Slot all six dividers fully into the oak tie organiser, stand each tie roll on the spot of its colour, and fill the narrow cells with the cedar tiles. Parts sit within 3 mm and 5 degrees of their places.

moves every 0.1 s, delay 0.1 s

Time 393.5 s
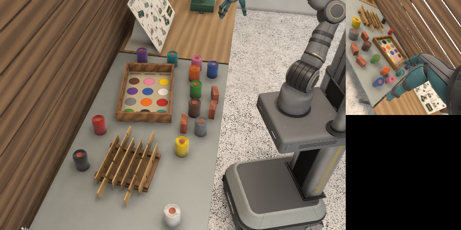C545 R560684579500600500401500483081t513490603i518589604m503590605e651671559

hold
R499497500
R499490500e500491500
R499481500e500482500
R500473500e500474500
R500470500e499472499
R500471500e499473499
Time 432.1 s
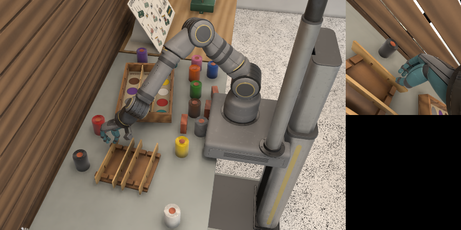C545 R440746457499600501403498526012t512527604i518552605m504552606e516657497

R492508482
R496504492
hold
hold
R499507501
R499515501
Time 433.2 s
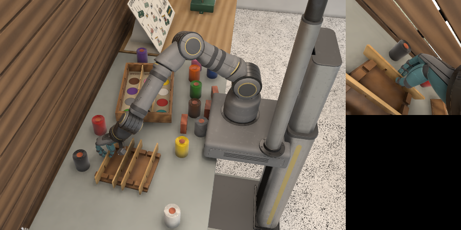C545 R438755453500600500404500527012t512527604i518552605m504552606e510664494

hold
hold
Rt501505501i500494500m500494500
Rt501506501
hold
hold
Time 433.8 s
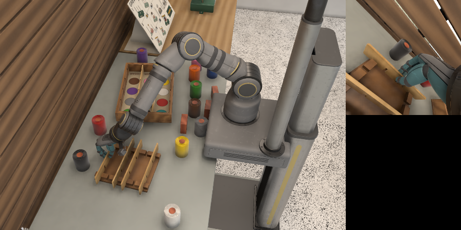C545 R438756453500600500404500527006t512530605i518548606m504548606e510664494

Rt500503499m499498499
Rt500505498i500497499m499497498
Rt500505497i500496499m499496498
Rt500505497i500495499m500495498
Rt501507496i499495498
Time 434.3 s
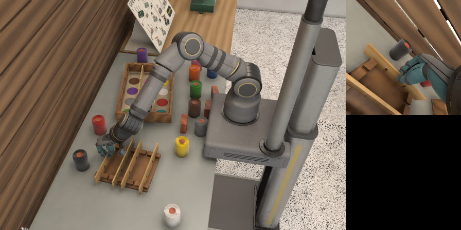C545 R438756453500600500404500527002t512532605i518546606m503546605e510664494

Rt501508497
hold
hold
R500488500
R500477500
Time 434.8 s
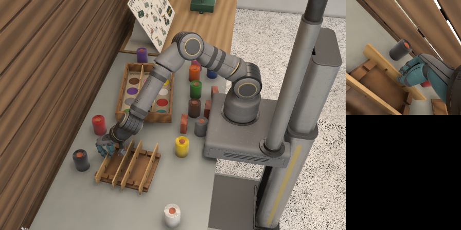C545 R438756453500600500404500527001t512531604i517545605m503545605e510664494

R500467501
R502467505500502500500
R506471516500507500500
R511476531500513500500
R517482550500521500500
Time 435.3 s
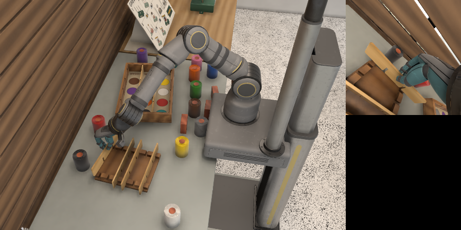C545 R439743456500600500405500531001t512531604i517545605m503545605e516656496

R521485565500527500500
R525489575500532499500
R527491579500534499500
R528494581501535499500
R528496582501535500500
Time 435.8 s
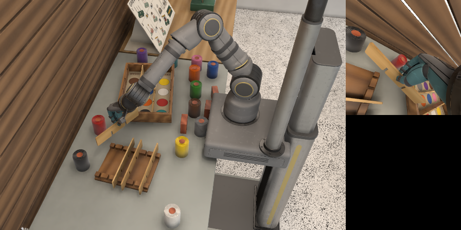C545 R448738481500600499423500563001t512532604i517545605m503545605e526648501

R528498582501535500500
R528499582500535500500
R527500581500534499500
R527502578500533499500
R524503571501530499500
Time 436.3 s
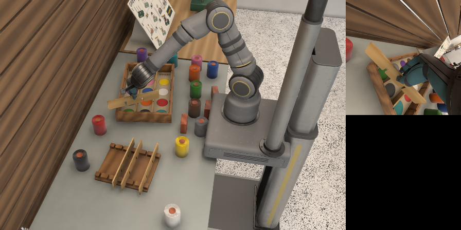C545 R460737516499600499465500594001t512532604i517545605m503545605e535644505

R521505561501526500500
R516506546501520500500
R511508533500514500500
R506506518500508500500
hold
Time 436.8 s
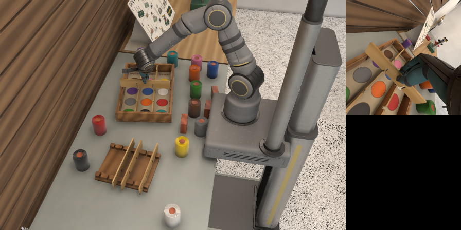C545 R469739541500600500502500600001t512532604i517545605m503545605e534645512

R501501502
hold
hold
R500501500502499501500
R500502499503497502500
R500503499505496504500
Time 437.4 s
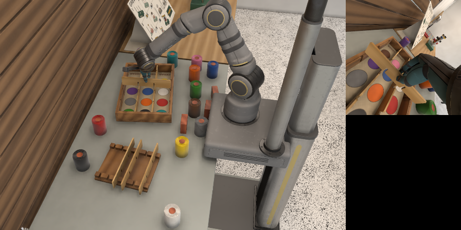C545 R470740543499600501503499600001t512532604i517545605m503545605e534645511

R501503500505496504500
R501503500505496504500
R501503500504496504500
R500505500
R501507500
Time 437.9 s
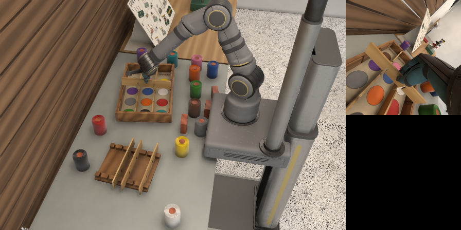C545 R470741543494600507498493600001t512532604i517545605m503545605e535645510

R500509500
R500508500
R500508501
R500507501
R502505500
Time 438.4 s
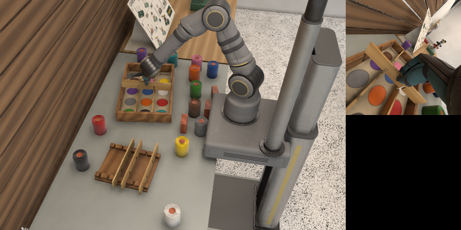C545 R470745543493599508497492600001t512532604i517545605m503545605e533646511

R502502500
R502502500500500498500
R500504500500500496500
R498506500500500494500
R498506500500500494500
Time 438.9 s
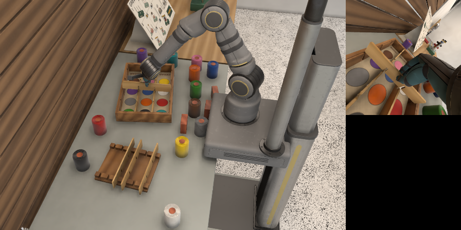C545 R470746543494600508497492600001t513532604i517545605m503545605e532646511

R498505500
R498505501
R499507501500500499500
R499510501
R500513500
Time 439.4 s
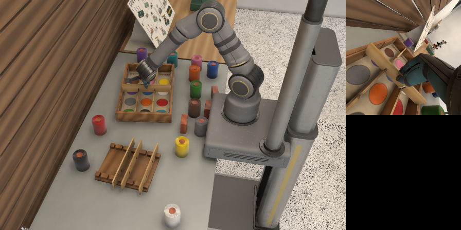C545 R470748543500600508496492600001t513532604i517545605m503545605e529649512

R500515500
R500514500
R500512500
R499508500
R499506500
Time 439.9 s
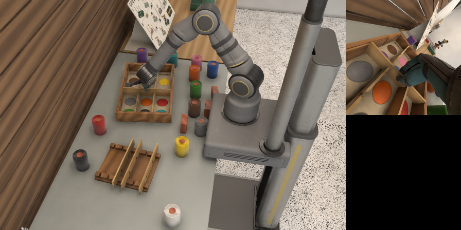C545 R470755543500600508496492600001t513532604i517545605m503545605e526652514

hold
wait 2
Rt500501500i501500500m500501500
R500499500t499500500i500499500m500499500
R500490500t500499500i500501500m500501500
R500479498500499500500t500499500i499501500m500501500
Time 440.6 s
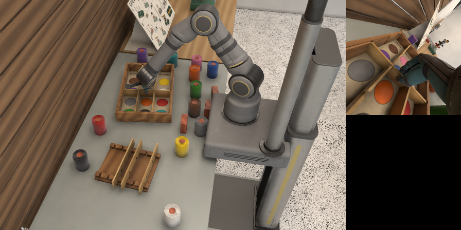C545 R470755543500600508496492600003t513531604i518546606m503545605e525652514

R498471487499495500500t500498500i500502500m500503500
R496469473499490500500t500497500i500503500m500503500
R492474451499481500500t500498500
R489479434499475500500i500503500m500504500
R487487422498470499500
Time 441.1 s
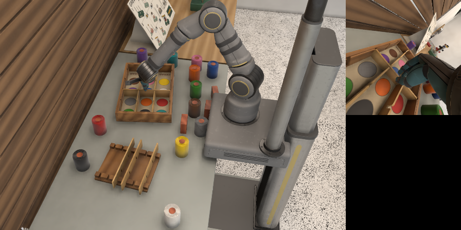C545 R468745535499600507486493599008t512528604i517549605m503548605e532646509

R487492417498468499500m501503500
R487497415498467499500t500499500
R486500415498467499500e495502489
R486503415498467498500e488506492
R486505415497467498500
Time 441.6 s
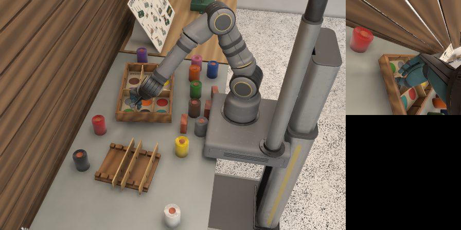C545 R462742496498600504438495579012t513527604i517551606m504552605e533644501

R486507415498467498500
R487509418498468499500
R488510426498471499500
R490511436498475499500
R491512452499481499500
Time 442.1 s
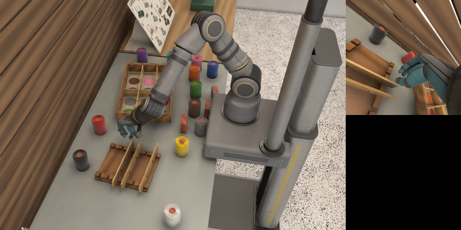C545 R456745460499600501409499542012t512527604i517551606m504552605e523651496

R493512466499486500500
R496508482499492500500
hold
hold
R500500500
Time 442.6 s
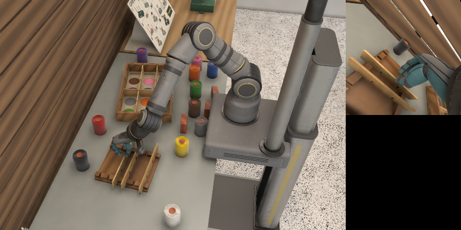C545 R453748449500600500404500527012t512527604i517551606m504552605e519654493

hold
R500501500
R500508500
R500515500
R500519500
R500518500
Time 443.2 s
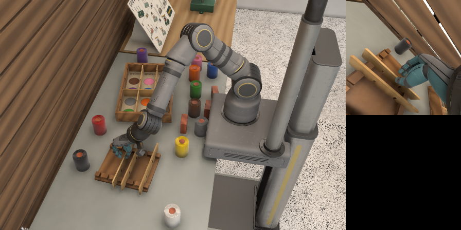C545 R453752448500600500404500527012t512527604i517551606m504552605e517655493

R500512500
hold
hold
hold
Rt501505500i500494500m500494500
Rt501506500
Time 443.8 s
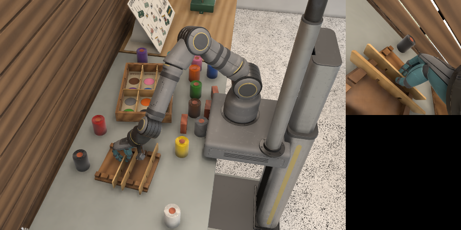C545 R453756448500600500404500527011t513528604i517551606m504551605e515658492

hold
Rt500503500
Rt500503500i501498499m500498500
Rt500505500i501497499
Rt499507499i501497498m500496499
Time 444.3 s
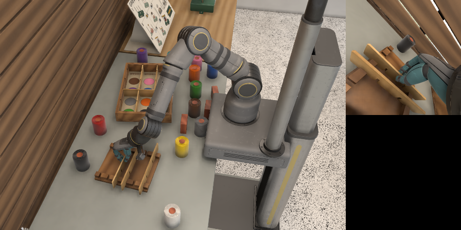C545 R453756448500600500404500527003t513531605i518546606m504547606e515658492

Rt499508499
Rt499509498i499497498m500496498
Rt500509497i498496499m500495497
hold
hold
R500489501
